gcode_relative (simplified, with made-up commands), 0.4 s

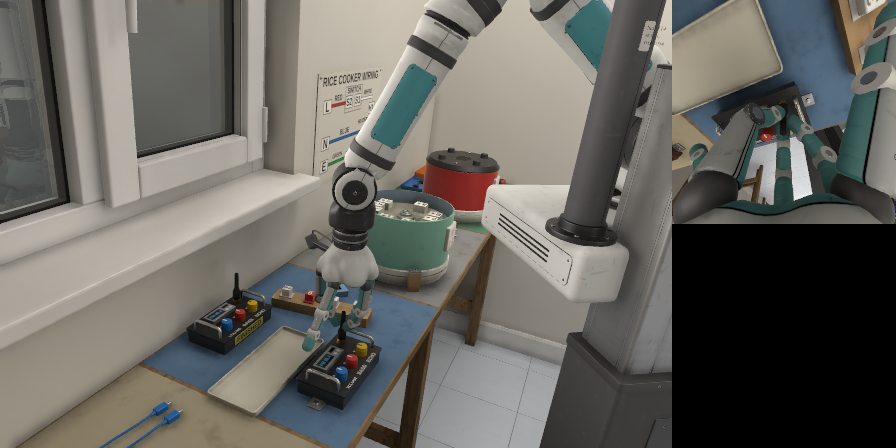R 144 455 79, 0 0 -100, -39 -92 0, 6, tips 0 -12 147, 113 -37 129, 6 8 148, -7 9 148, -111 -36 131. Base. Camera -634 648 579, 91 -19 -37, -18 -98 7

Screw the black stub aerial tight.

G91 G1 X-0.3 Y0.0 Z-0.2 A-0.1 B0.0 C-24.2 S0.0
M100 (thumb) 0.0 8.0 -5.6
M100 (index) -10.4 3.3 9.4
M100 (middle) -5.4 -7.9 -5.1
M100 (ring) 4.7 -6.7 -4.4
M100 (little) 9.8 3.7 8.4
